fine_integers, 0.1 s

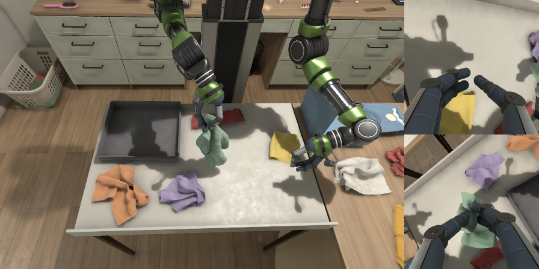R 385 -120 250, 41 -1 -91, -44 -88 -19, 0, tips 0 -5 146, 12 6 149, -12 15 145. L 470 207 116, 17 -42 -89, -18 -90 39, 6, tips 0 12 146, 12 -11 147, -12 -11 147. Base. Camera 828 -177 868, -55 5 -83, 4 100 3
38517,-12012,25041,-28920,7313,-6143,0,0,-527,14570,1152,564,14873,-1151,1474,14544,46962,20742,11621,26986,-1961,2844,608,0,1234,14555,1151,-1054,14653,-1151,-1114,14660,0,0,0

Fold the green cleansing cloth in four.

38554,-9772,23150,-28925,7337,-5978,0,0,246,14228,1151,-522,14437,-1152,1434,14532,46979,20720,11598,26986,-1961,2843,617,0,1201,14575,1151,-1081,14665,-1151,-1143,14619,-17,-2,1
